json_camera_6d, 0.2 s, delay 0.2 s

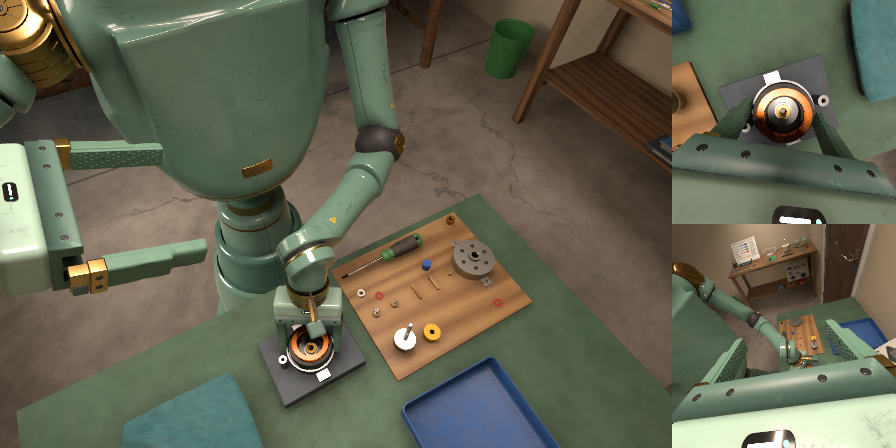R -147 -21 363, 79 -14 60, 49 73 -47, 110. L -47 217 760, -1 82 58, -100 -2 2, 85. Base. Camera 820, 0 -57 -82
{"right": {"position": [-0.147, -0.021, 0.363], "rotation": [0.370, -0.668, -0.646, 0.495, 0.730, -0.472], "gripper": 0.110}, "left": {"position": [-0.047, 0.217, 0.760], "rotation": [-0.031, 0.577, -0.816, -0.999, -0.024, 0.021], "gripper": 0.085}, "base": [0.000, 0.000, 0.000]}

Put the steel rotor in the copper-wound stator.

{"right": {"position": [-0.147, -0.021, 0.363], "rotation": [0.370, -0.668, -0.645, 0.495, 0.730, -0.472], "gripper": 0.110}, "left": {"position": [-0.046, 0.213, 0.756], "rotation": [-0.032, 0.577, -0.816, -0.999, -0.023, 0.022], "gripper": 0.094}, "base": [0.000, 0.000, 0.000]}
